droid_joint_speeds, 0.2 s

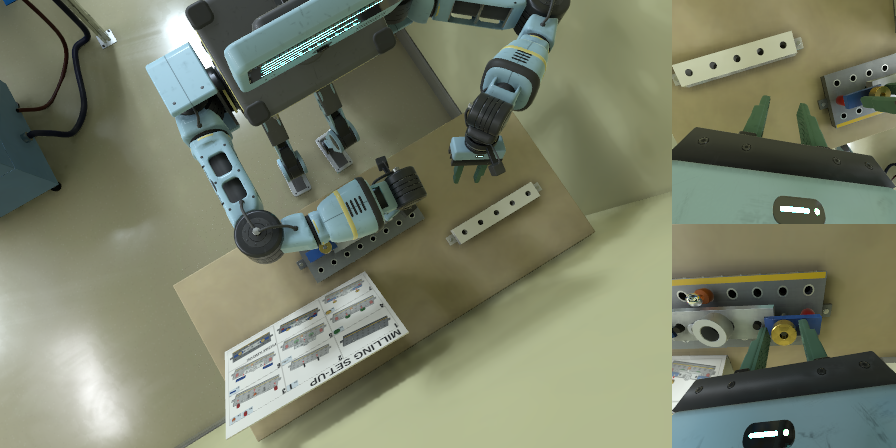R joints 123 8 -93 92 -84 88 -107, 456 32 85, 0 0 -100, -18 98 0, 41. L joints 112 57 -74 122 -99 83 36, 492 211 133, 35 -20 -92, -49 -87 0, 39. Torso joints 412. Base. Camera 558 -179 1199, -12 6 -99, 52 86 -2

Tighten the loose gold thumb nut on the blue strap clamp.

[-0.02, 0.00, 0.01, 0.01, -0.02, 0.00, -2.06, 0.62, -0.01, 0.00, -0.01, 0.00, -0.01, -0.01, 0.00, 0.65, 0.004, 0.000, 0.000, 0.00]
